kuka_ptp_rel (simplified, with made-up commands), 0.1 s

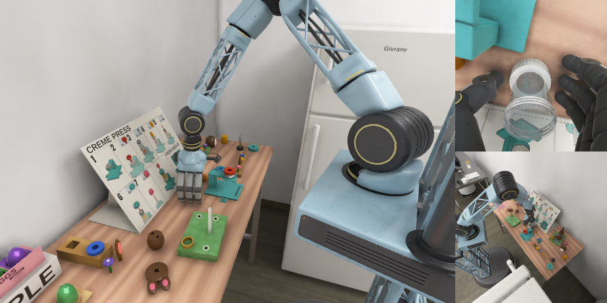R joints 20 46 32 119 -51 30 -69, 614 64 26, 0 0 -100, -50 86 0, 78, tips 0 -52 176, 30 50 178, 0 49 178, -30 50 178. Torso joints 582. Base. Camera 54 672 603, 50 -74 -45, -82 -57 3

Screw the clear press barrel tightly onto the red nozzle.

GRIP(59.8)
SET_thumb({thumb_x 0.0, thumb_y 15.8, thumb_z 0.0})
SET_index({index_x 0.0, index_y -13.6, index_z 0.0})
SET_middle({middle_x 0.0, middle_y -14.3, middle_z 0.0})
SET_ring({ring_x 0.0, ring_y -13.6, ring_z 0.0})
